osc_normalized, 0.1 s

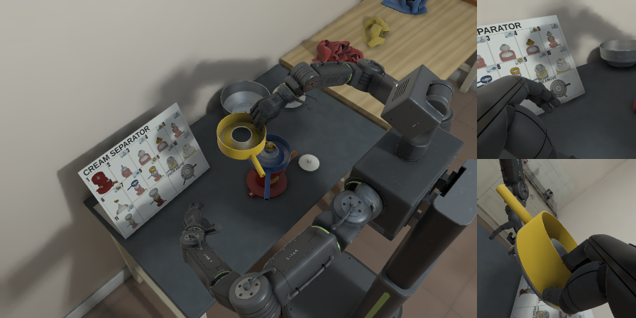R 467 90 1139, 22 32 -92, 9 93 35, 0, tips 13 33 104, 19 43 105, 4 43 105, -10 47 102, -23 57 91. L 443 360 941, 4 -60 -80, -97 17 -17, 64, tips 13 -1 104, 19 -78 105, 5 -78 105, -8 -34 56, -18 -32 50. Base. Camera -89 756 2117, 42 -43 -80, -71 -70 0

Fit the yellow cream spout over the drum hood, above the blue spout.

[0.000, 0.000, 0.000, 0.000, 0.000, 0.000, 1.00, 0.000, 0.000, 0.000, 0.000, 0.000, 0.000, 0.000, 0.000, 0.000, 0.000, 0.000, 0.000, 0.000, 0.000, 0.000, 0.000, 0.000, 0.000, 0.000, 0.000, 0.000, -0.59, 0.000, 0.000, 0.000, 0.000, 0.000, 0.000, 0.000, 0.000, 0.000, 0.000, 0.000, 0.000, 0.000, 0.000, 0.000, 0.062, -0.153, 0.000]
